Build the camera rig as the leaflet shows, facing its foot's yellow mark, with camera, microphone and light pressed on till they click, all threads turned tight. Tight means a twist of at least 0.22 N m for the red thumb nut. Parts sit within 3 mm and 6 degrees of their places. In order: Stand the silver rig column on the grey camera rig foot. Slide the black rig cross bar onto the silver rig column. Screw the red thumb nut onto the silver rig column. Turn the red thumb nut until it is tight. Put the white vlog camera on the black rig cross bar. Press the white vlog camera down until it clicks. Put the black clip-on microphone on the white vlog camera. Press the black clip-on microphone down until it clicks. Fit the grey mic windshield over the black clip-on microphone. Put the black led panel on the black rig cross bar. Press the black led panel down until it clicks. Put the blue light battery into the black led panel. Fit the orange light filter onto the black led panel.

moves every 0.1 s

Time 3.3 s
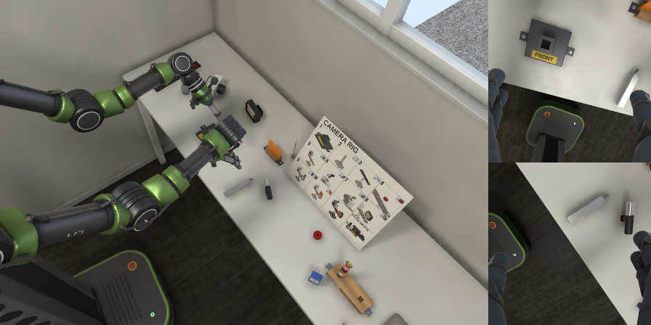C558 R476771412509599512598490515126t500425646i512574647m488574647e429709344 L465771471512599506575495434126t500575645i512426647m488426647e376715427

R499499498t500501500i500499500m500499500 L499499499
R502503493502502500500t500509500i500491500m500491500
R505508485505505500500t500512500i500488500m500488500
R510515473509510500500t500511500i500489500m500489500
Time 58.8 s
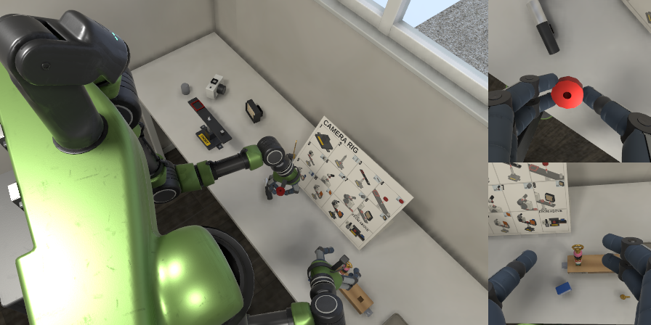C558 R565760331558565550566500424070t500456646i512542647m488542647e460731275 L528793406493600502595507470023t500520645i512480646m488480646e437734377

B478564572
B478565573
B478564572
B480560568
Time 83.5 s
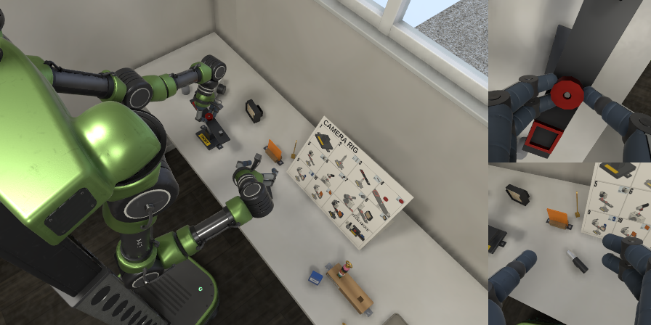C558 R512760403536564567588500452070t500456646i512542647m488542647e431732317 L462795487506600505429507429023t500520644i512479646m488481645e412707442

L499498499500570501500
L499498500500570501500
L499499500500570501500
L499499500500570500500
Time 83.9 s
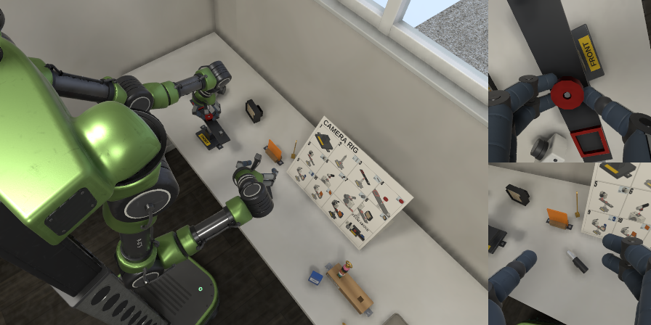C558 R512760403536565567588500452070t500456646i512542647m488542647e431732317 L462795488507600499400507499023t500520644i512479646m488481645e413710437

L499499500500570500500
L499498500501570500500
L500499500501570500500
L500499500501570500500
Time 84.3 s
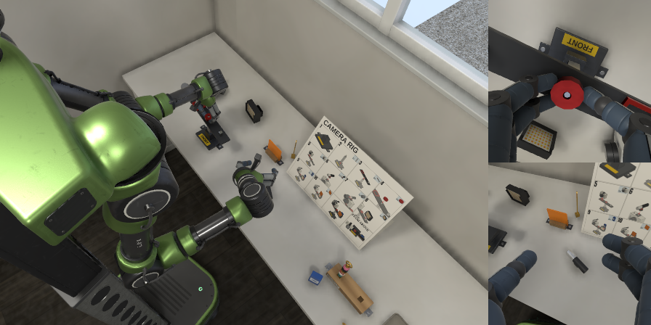C558 R512760403536564567588500452070t500456646i512542647m488542647e431732317 L462795488504600494427507568023t500520644i512479646m488481645e407718428

L500499500501570499500
L500499499501570499500
L500499499500570499500
L501499500501559499500
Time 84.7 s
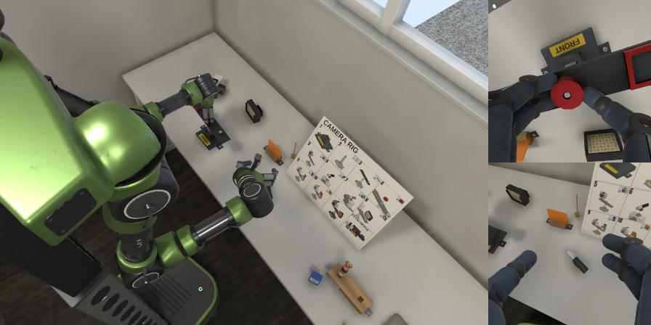C558 R512760403536564567588500452070t500456646i512542647m488542647e431732317 L462795488499600493496507600023t500520644i512479646m488481646e398724422

L500499500501538498500
hold
L500499499500506498500
hold
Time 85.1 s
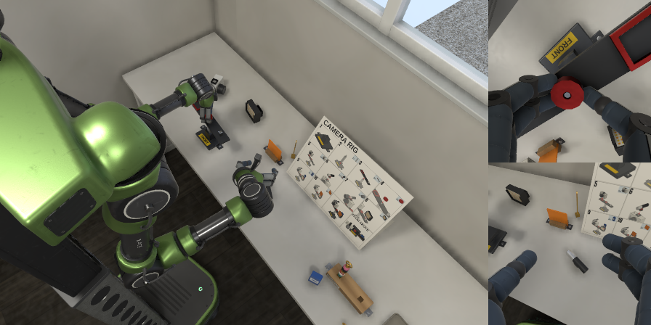C558 R512760403536564567588500452070t500456646i512542647m488542647e431732317 L463795488498600494519506598023t500520644i512479646m488481646e394726420

hold
Lt500487496i500513496m500511497
Lt500496499i500505499m500504499
Lt500501500i500499500m500499500
Lt500502500i500498500m500498500
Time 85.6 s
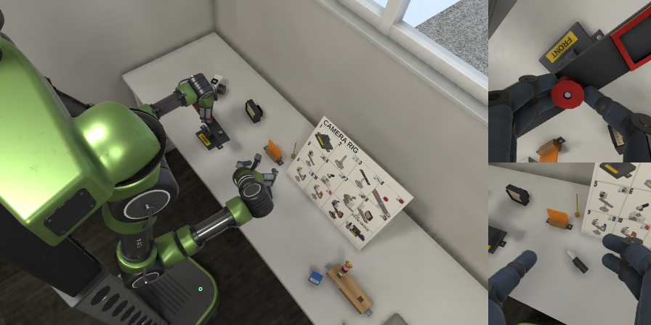C558 R512760403536564567588500452070t500456646i512542647m488542647e431732317 L463795488499600494520506598025t500522644i512478646m488480646e394726420

L499499499t500503500i500497500m500497500
Lt500503500i500496500m500496500
Lt500506500i500495500m500494500
Lt500507501
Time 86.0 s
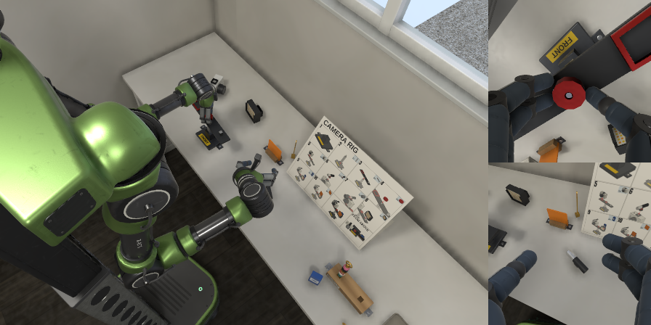C558 R512760403536564567588500452070t500456646i512542647m488542647e432732317 L463795488499600494520507598034t500526644i512474646m488475646e394726420

Lt500507501
Lt500505501
L499499499500496500500t500505501i500498500m500497501
L499499499500479500500t500504501
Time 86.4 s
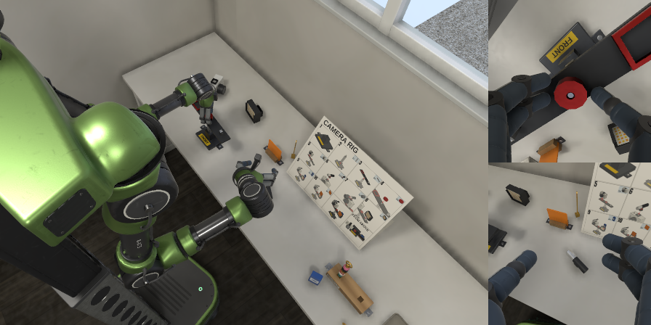C558 R512760403536564567588500452070t500456646i512542647m488542647e432732317 L463795488499600494519506598043t500532645i512472646m488472646e394726420

L499498499500458500500
L498498499500441500500m500499500
L498497500500433501500
L498497500500431501500t500498500
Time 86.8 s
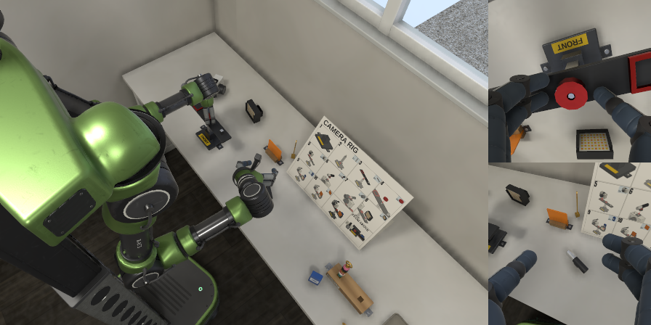C558 R512760403536564567588500452070t500456646i512542647m488542647e432732317 L462795487503600493467507594047t500535646i512471646m488470647e399723423

L498497500500430501500t500497500
L498498499500430500500
L498498499500430500500
L498498499500431501500t500499499
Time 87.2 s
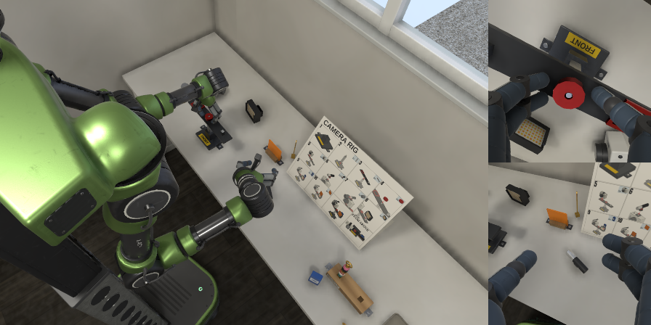C558 R512760403536564567588500452070t500456646i512542647m488542647e431732317 L462794487507600497410508544045t500532646i512470646m488470647e408716430

L498498498500431501500
L498499498500431501500
L499499498500430501500
L499499499500430501500
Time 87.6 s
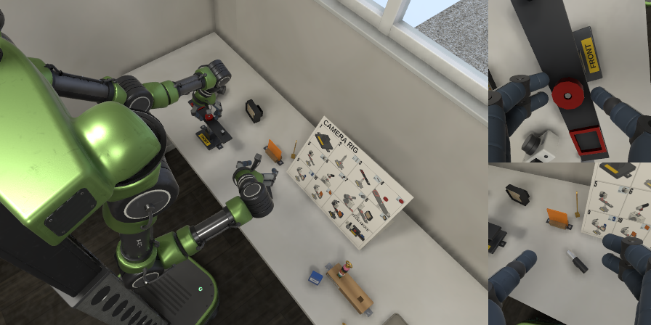C558 R512760403536564567588500452070t500456646i512542647m488542647e431732317 L463794487507600502405507469044t500531645i512470646m488470647e413709438

L499498499499430500500
L498498498499431500500
L499498499499431500500
L499499499500430500500
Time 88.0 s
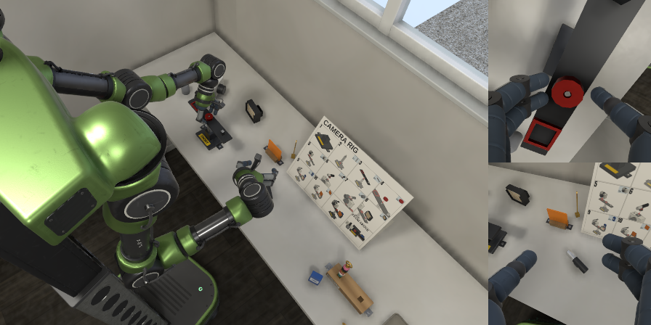C558 R512760403536564567588500452070t500456646i512542647m488542647e431732317 L463794487503600506454507412044t500531645i512470646m488470647e411708442

L500499499500430500500
L500499499500430499500
L500499498499431499500
L500499498499430499500
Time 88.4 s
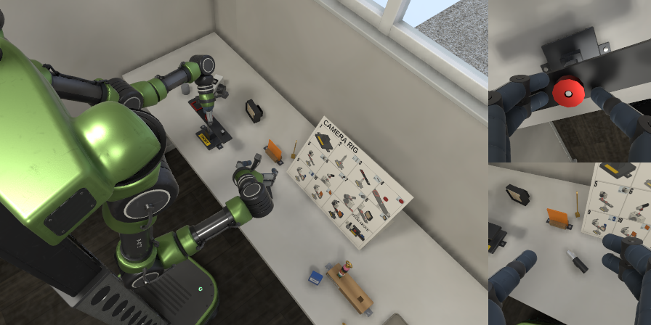C558 R512760403536564567588500452070t500456646i512542647m488542647e431732317 L463794487498600507529508404044t500531645i512470646m488470647e403715438

L500499499499430499500
L500499499500430500500
L499500500500431500500
L500500500500431500500
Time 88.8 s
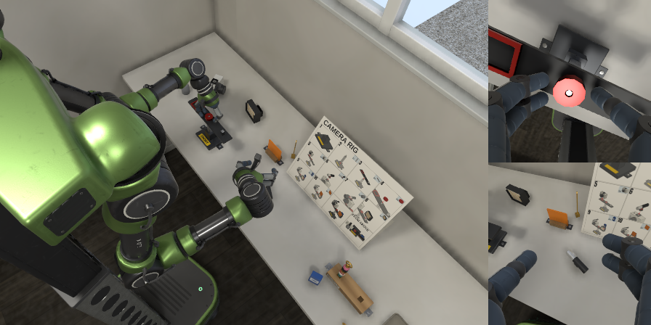C558 R512760403536564567588500452070t500456646i512542647m488542647e431732317 L463794487493600503587508452044t500531645i512470646m488470647e395722430

L500501500501431499500
L500501500501430499500
L500502500501434499500
L500501500501452498500
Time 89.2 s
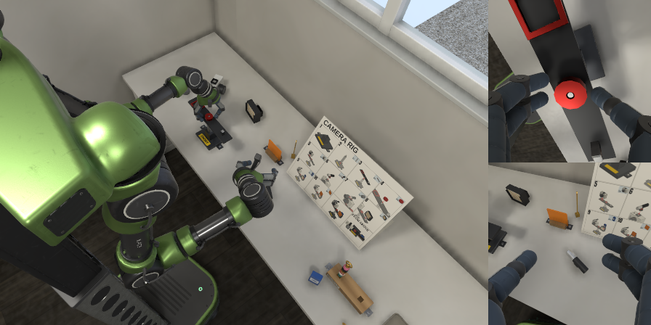C558 R512760403536564567588500452070t500456646i512542647m488542647e432732317 L463795488492600498596508526044t500531645i512470646m488470647e390727423

L501500499501473498500
hold
L500499499500497500500t500496500i500504500m500504500
Lt500489500i500512500m500512500
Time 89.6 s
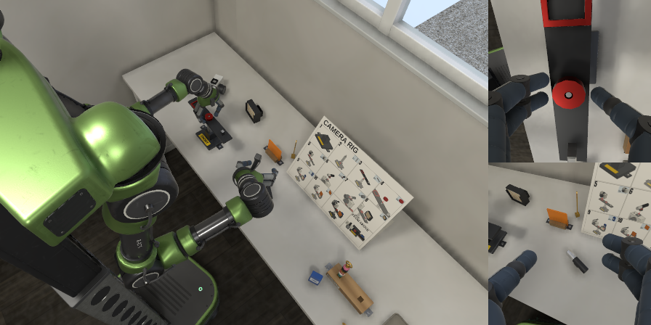C558 R512760403536564567588500452070t500456646i512542647m488542647e432732317 L463795488495600497588506548043t500531645i512471646m488470647e389727421

Lt500489500m500512500
Lt500499500i500501500m500502500
Lt500493498i500505498m500505498
Lt500485494i500512496m500510496
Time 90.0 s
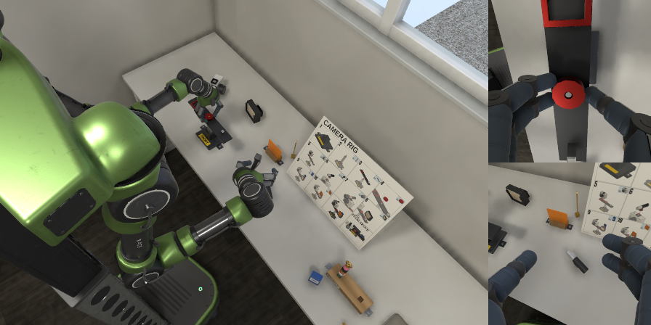C558 R512760403536564567588500452070t500456646i512542647m488542647e432732317 L463795488494600497587507548028t500523645i512478646m488479647e390727421

L499500499500504500500t500480492i500516495m500515495
L499500498500522500500i500516495m500514495
L499499498500542500500t500482493i500517494m500515495
L499499498500559500500
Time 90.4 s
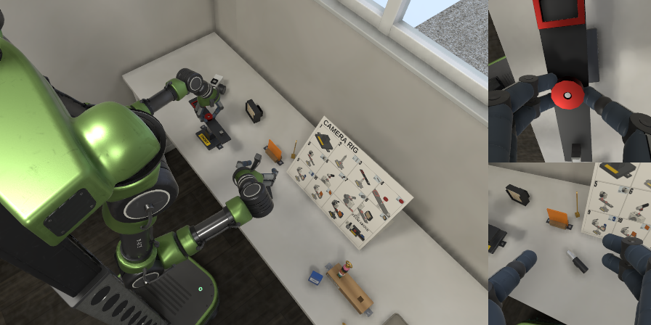C558 R512760403536564567588500452070t500456646i512542647m488542647e432732317 L463795487493600498595507531023t500520644i512479646m488481646e390727422

L499499498500566500500
L499499498500569499500
L499499498499570499500
L499499498499570499500
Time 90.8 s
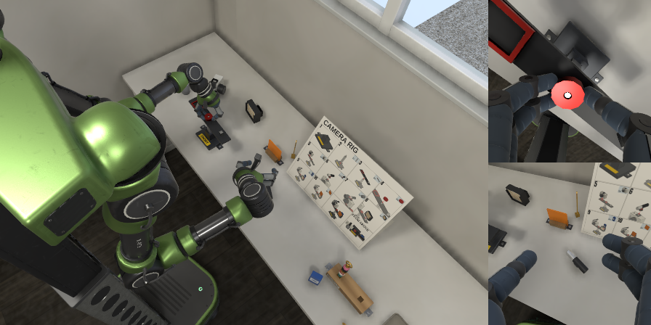C558 R512760403536564567588500452070t500456646i512542647m488542647e432732317 L463795487493600503591508459023t500520644i512479646m488481646e394723429

L499499498499570500500
L499499499499570500500
L499499499499570500500
L498499499499570500500
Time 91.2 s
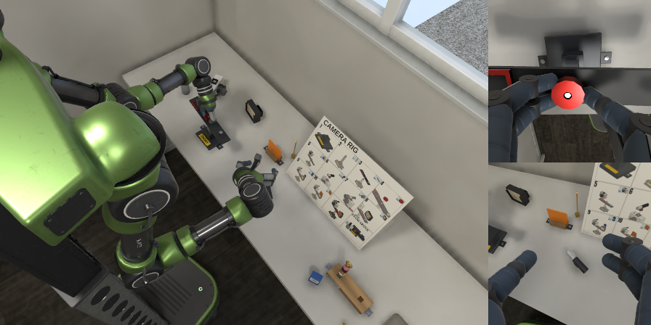C558 R512760403536564567588500452070t500456646i512542647m488542647e431732317 L463795487497600507536507407023t500520644i512479646m488481646e402716437

L498499498499570500500
L498499498499570500500
L498499499499570500500
L498499499500570500500
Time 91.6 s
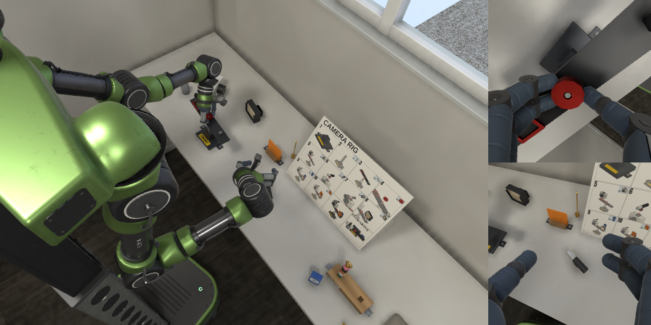C558 R512760403536564567588500452070t500456646i512542647m488542647e431732317 L462795487503600506461507408023t500520644i512479646m488481646e410708442

L498499499500569500500
L498499499500569500500
L498499500500570501500
L499499500500570501500
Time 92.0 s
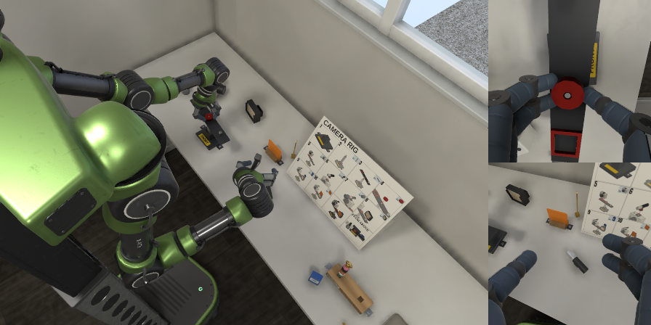C558 R512760403536564567588500452070t500456646i512542647m488542647e431732317 L462795487507600502408507461023t500521644i512479646m488481646e414708439

L499499500500570501500
L499499501501570500500
L500499503501571499500
L501500505502571498500t500480492i500506498
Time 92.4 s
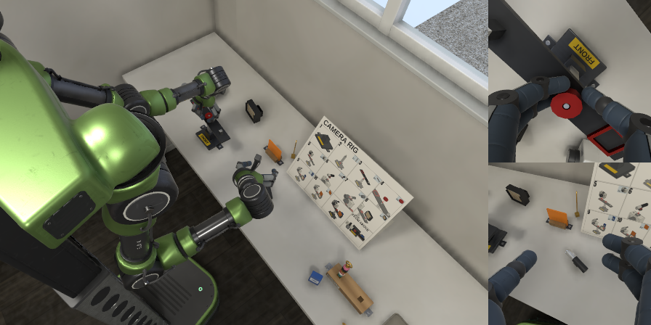C558 R512760403536564567588500452070t500456646i512542647m488542647e431732317 L461795485505600495407506535018t500521644i512493641m488478647e409715431

L504500509502571498500i500501500
L508499511502571497500t500481493i500501501m500518495
L512499512502572497500m500516495
L516498511502572496500t500485494i500502500
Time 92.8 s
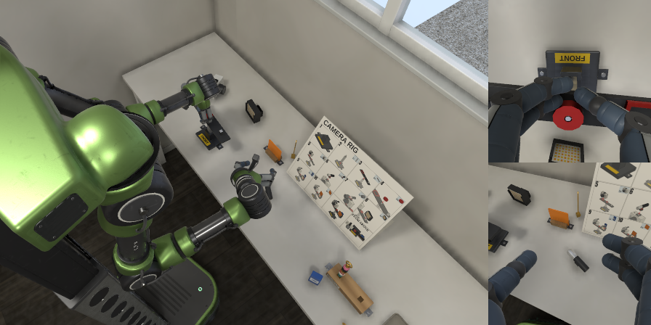C558 R510759403537564568588500453070t500456646i512542647m488542647e432732317 L457796485499600491457508590003t500512642i512495642m488488644e400723423

L520497510502568495500t500489496m500510498
L516497507502549496500t500500502i500499502m500507499
L516497506502528496500t500507504i500494503m500503500
Lt500513506i500490504m500499501
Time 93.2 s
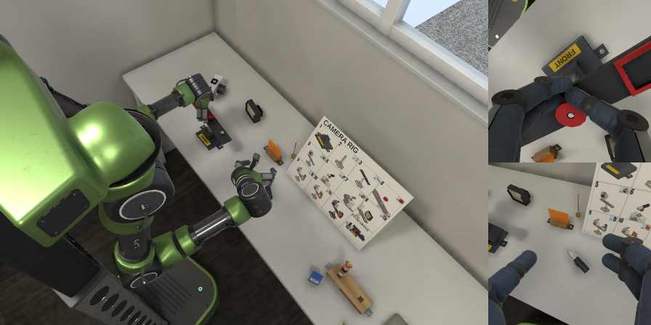C558 R511759404537564567588500452070t500456646i512542647m488542647e432732317 L458796488496600493516508598000t500505640i512493643m488486645e393726420

hold
hold
hold
L516499499500500497500t500509503i500498500m500501500
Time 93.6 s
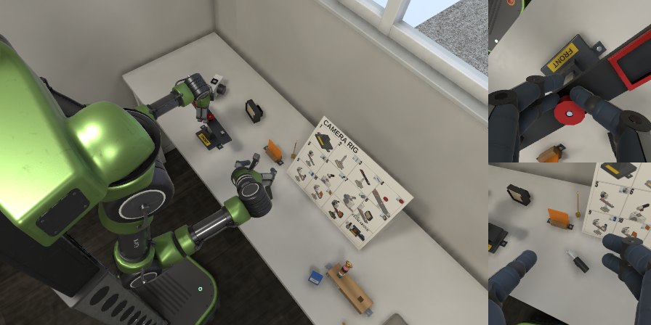C558 R511760403537564567588500452070t500456646i512542647m488542647e432732317 L458795488496600494519507598008t500509643i512485646m488483647e393727420

Lt500513503i500494500m500496500
L513500499t500515502i500489501m500492500
Lt500512501i500488501m500493499
Lt500510500m500495499
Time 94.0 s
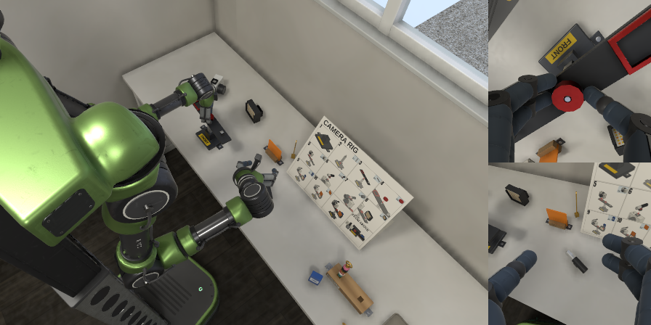C558 R513760403537565567588500452070t500456646i512542647m488542647e432732317 L463795488497600494520506598032t500525645i512476647m488474647e394726420

Lt500508500
Lt500506500m500499500
Lt500505501
L499500499499488499500t500505500i500498499m500499500
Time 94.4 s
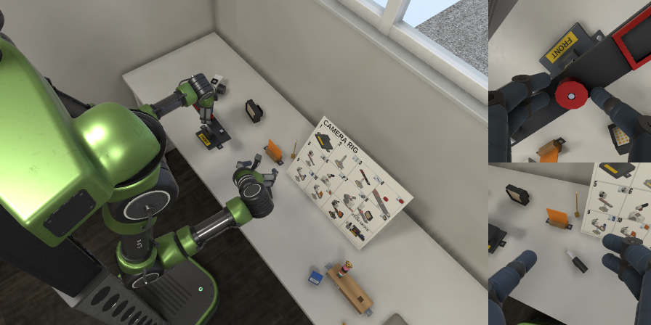C558 R512760403536564567588500452070t500456646i512542647m488542647e432732317 L463795488498600494520506598043t500532645i512472647m488471647e394726420

L499499499499468500500
L499499499499448500500t500503500
L499498499500436500500t500501500i500499500
L498498499501431500500t500499501
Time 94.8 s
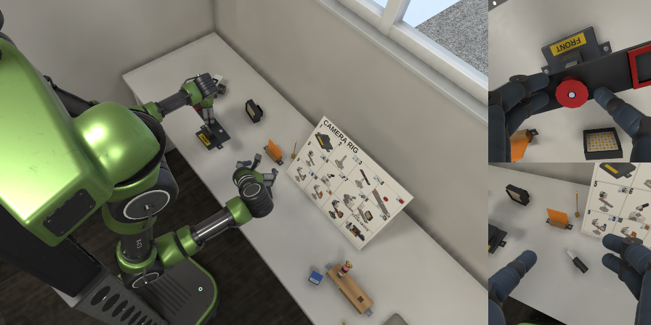C558 R512760403536564567588500452070t500456646i512542647m488542647e432732317 L463795488502600493476508597047t500535645i512470646m488470647e398724422

L498497499501430501500
L498498499500430501500t500498501
L499498499500431501500t500498500
L498498499500431500500t500498500
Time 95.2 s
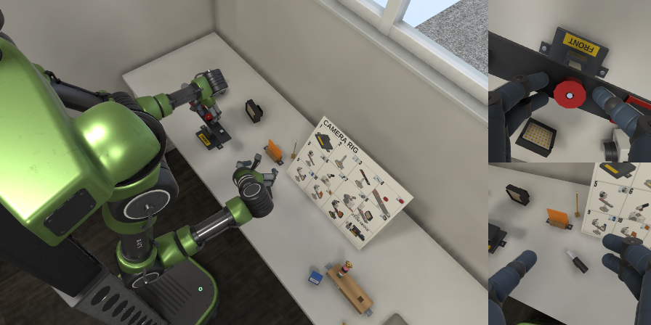C558 R512760403536564567588500452070t500456646i512542647m488542647e431732317 L462795487506600496415507552046t500533646i512470646m488470647e407717429

L498499499500431501500t500498500
L498499499500430501500
L498499498500430501500
L499498498500430500500
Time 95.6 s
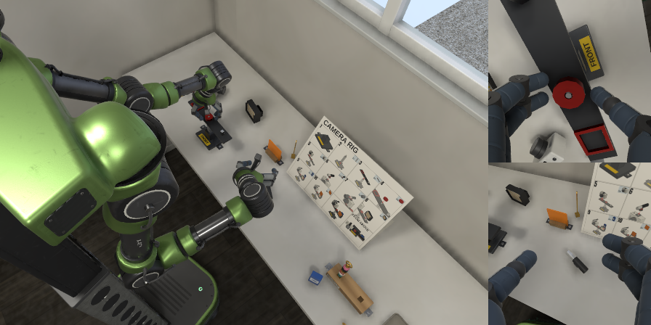C558 R512760403536564567588500452070t500456646i512542647m488542647e431732317 L463795487507600502403507478044t500531646i512470646m488470647e413709437

L498498498500431500500
L499498499499431500500
L499499499499431500500
L500499499499430500500
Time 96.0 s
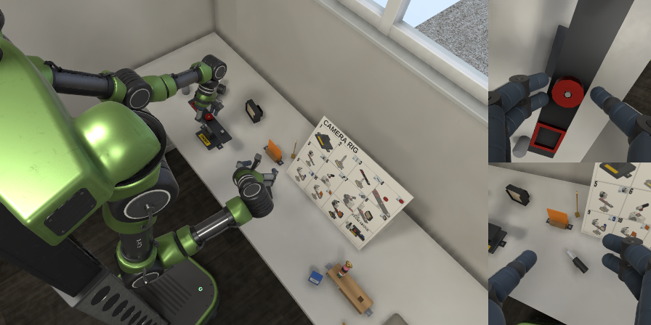C558 R512760403536564567588500452070t500456646i512542647m488542647e431732317 L463795487504600506445507417044t500531646i512470646m488470647e412707442

L499499498500430500500
L500499498500430500500
L500499499500430499500
L501499499500430499500t500499499
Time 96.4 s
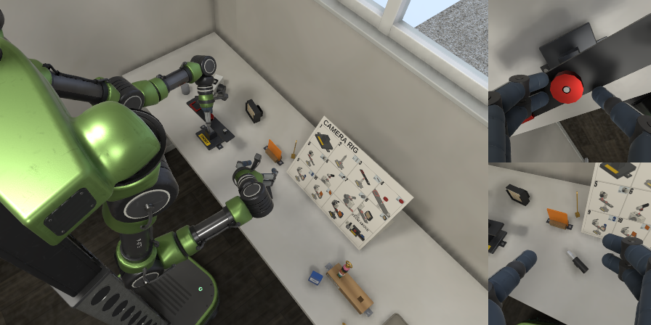C558 R512760403536564567588500452070t500456646i512542647m488542647e431732317 L462795486497600507519507402047t500534646i512470646m488470647e404714439

L504498502501430498500
L509497505502429498500t500496499
L513497510503428498500t500496499
L516497515504427498500
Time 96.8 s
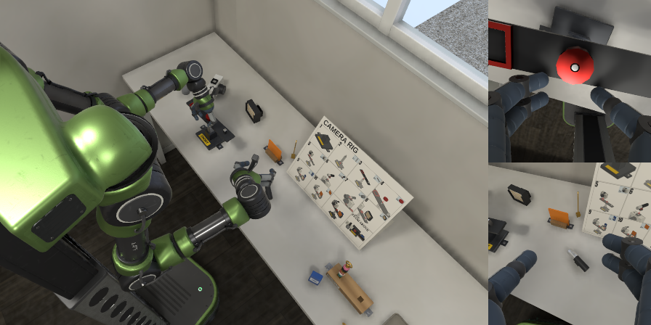C558 R510759402537564568588500452070t500456646i512542647m488542647e432732316 L458795482491600500580507440043t500530645i512470646m488470647e394722430

L518498521506426498500
L516500524506425498500t500504502
L503507507502427499500t500503501
L498500501503440498500
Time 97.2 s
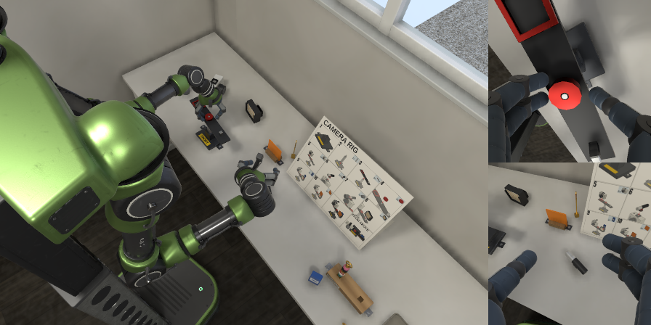C558 R514761405536565567588500452070t500456646i512542647m488542647e432732317 L464796488492600497598509516042t500530645i512470646m488470647e391726424

L497497497502462498500
L497497495502482499500
hold
R502501502 Lt500492500i500508500m500509500
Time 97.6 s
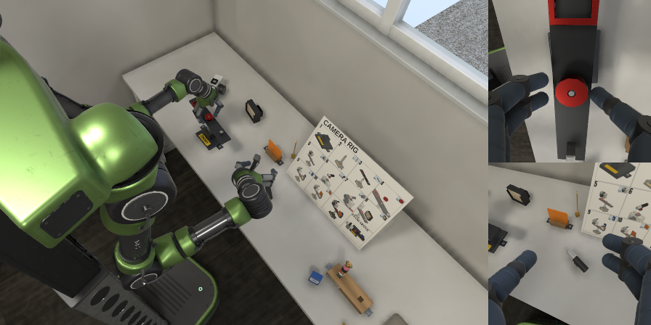C558 R511760403537564567588500452070t500456646i512542647m488542647e431732316 L462795487495600497588506548044t500531645i512470646m488470647e389727421

Lt500488500i500512500m500512500
Lt500489500i500512500m500511500
Lt500496499i500503499m500504499
Lt500488496i500509497m500509497
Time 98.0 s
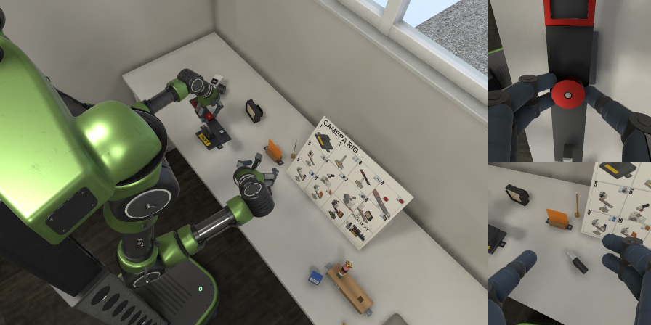C558 R512760404536565567588500452070t500456646i512542647m488542647e432732317 L463795488494600497588507548026t500522646i512478647m488480647e390727421

Lt500478490i500517493m500516493
Lt500473486i500522491m500521491
Lt500475487
L500499500500512500500t500474487i500524491m500522491
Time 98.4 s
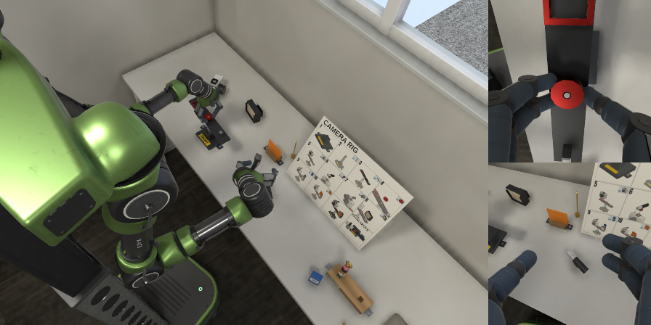C558 R512760404536564567588500452070t500456646i512542647m488542647e432732317 L463796488494600497588506548023t500520644i512479646m488481646e390727421

L499498499500532500500
L498498498500552501500
L498498497500564500500i500523491
L499499496499569500500i500521492m500521492
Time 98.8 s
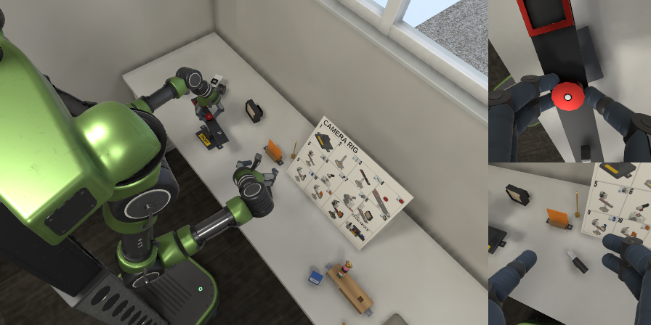C558 R512760404536565567588500452070t500456646i512542647m488542647e432732317 L463795488493600501600507507025t500523645i512482646m488480646e391726424

L499499494498571500500
L498500492498572501500t500470486i500511495m500525490
L495500488498572502500i500502499
L491499485497573502500t500473488i500499501m500523491
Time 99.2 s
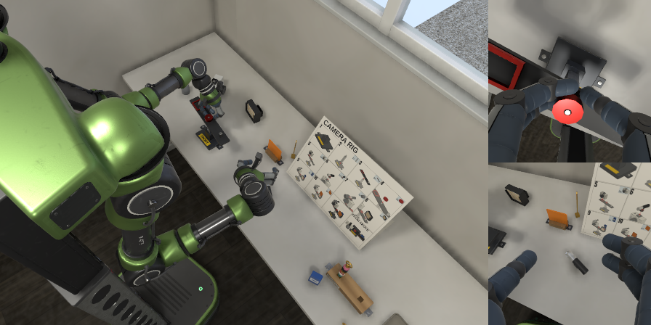C558 R513760405536565567588500452070t500456646i512542647m488542647e431732317 L466795491497600508577508437010t500518644i512500638m488482646e397721432

L487499484497573503500
L483499484497572504500t500481491i500498502m500516494
L484499488497572503500t500512505i500484507m500497502
L482500490498569504500t500515507
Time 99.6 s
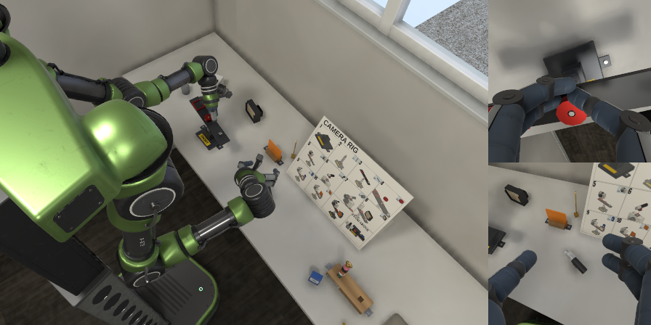C558 R513760403536565567588500452070t500456646i512542647m488542647e431731316 L468795488503600510509509401000t500507641i512495642m488485646e406713439

L481500493498551504500t500517507i500488505m500497502
L483501494498530503500t500516505m500499501
Lt500516505m500501500
Lt500517504
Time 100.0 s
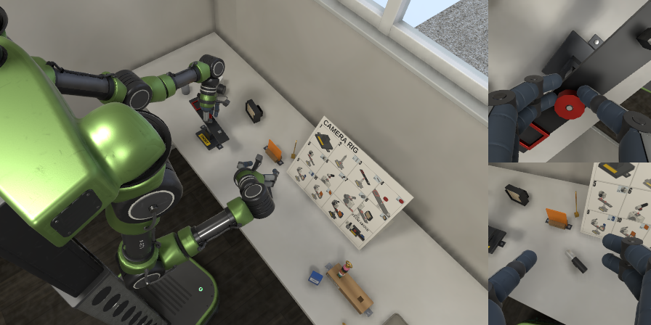C558 R513760403536564567588500452070t500456646i512542647m488542647e431731316 L465795487504600507466508406021t500519646i512483647m488479648e410709442

L489503500t500510502m500505498
Lt500506501m500507498
Lt500503500m500508497
Lt500501500m500508497
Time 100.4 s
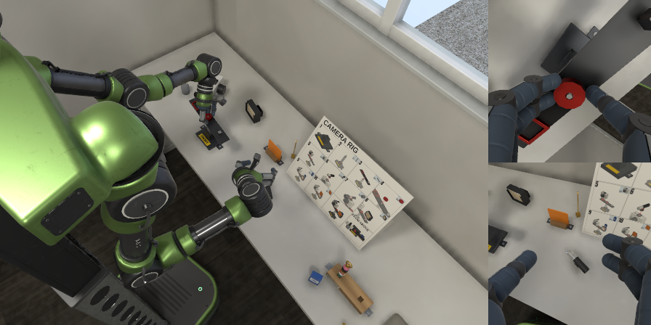C558 R512760404536564567588500452070t500456646i512542647m488542647e431732317 L463794487504600506465507407028t500526647i512483647m488479648e410708442

Lt500498500m500509497
Lt500496500
Lt500494499m500509497
L498499500500500500500t500493499
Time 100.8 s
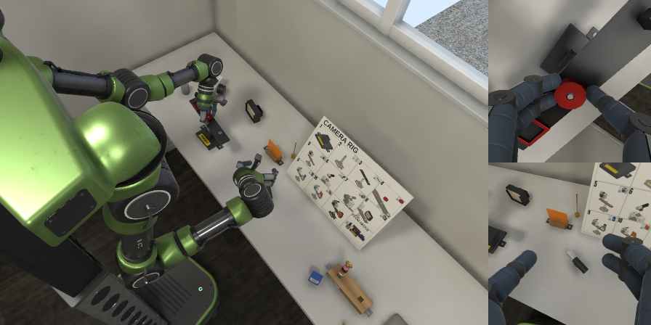C558 R512760403536564567588500452070t500456646i512542647m488542647e432732317 L463795487503600506465506407026t500525647i512483647m488480647e410708442

Lt500493498m500510497
Lt500492498
L499499499t500491498m500511497
Lt500491498m500512497
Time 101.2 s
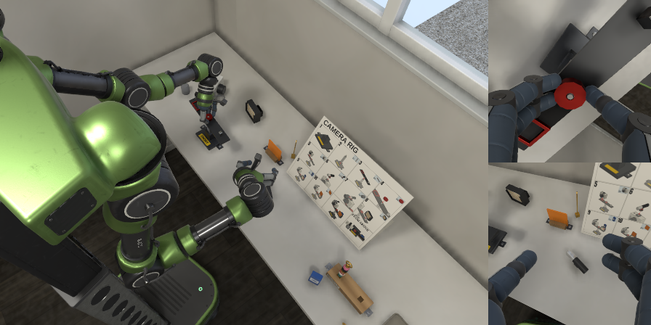C558 R512760404536565567588500452070t500456646i512542647m488542647e432732317 L463795487503600505465506407025t500523647i512483647m488480647e410708443

Lt500493498i500498500m500509497
Lt500502497i500488499m500501497
Lt500503497i500487499m500499497
Lt500504498i500491500m500498498
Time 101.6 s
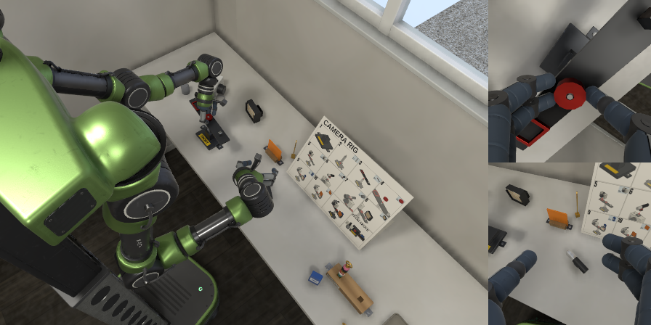C558 R512760404536564567588500452070t500456646i512542647m488542647e432732317 L463795487503600506465506407031t500525645i512474646m488479646e410708442

Lt500503499i500497500m500497499
Lt500503500i500501500m500496500
Lt500502501i500501500m500495501
L498500499
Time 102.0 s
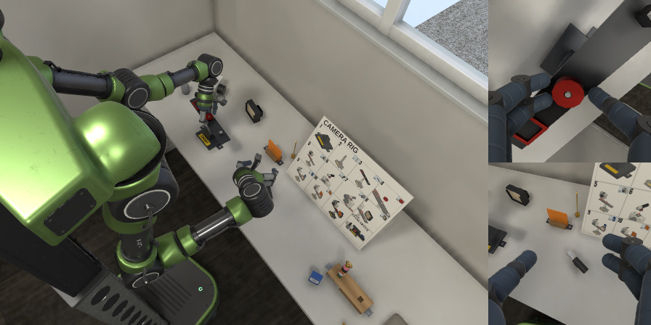C558 R512760404536564567588500452070t500456646i512542647m488542647e432732317 L463795487503600506465506407039t500529645i512472646m488474645e410708442

L496502498501500500500i500501500m500499501
Lt500492501i500509500m500509501
Lt500497500i500503500m500502500
L498499499501500500500t500499500i500500501m500500501
